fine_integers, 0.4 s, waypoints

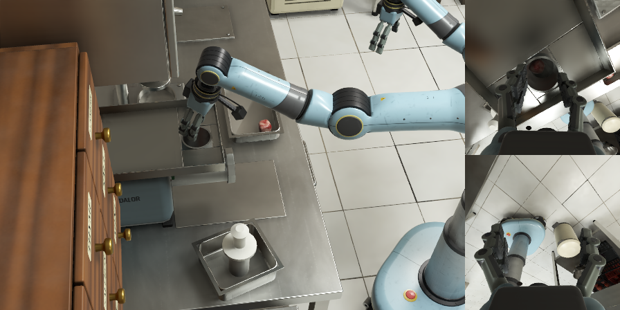R 516 -241 928, 0 0 -100, 0 -100 0, 104. L 637 575 1141, 25 4 -97, 16 -99 0, 49. Camera -97 1392 2333, 39 -51 -76, -79 -61 1
51598,-24072,92845,31406,-2,-16,10400,63703,57503,114130,-30834,-2551,-4006,4940

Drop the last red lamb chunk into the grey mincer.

51584,-24096,92852,31409,-6,0,10397,64267,50020,117798,-29899,2625,-4317,4934
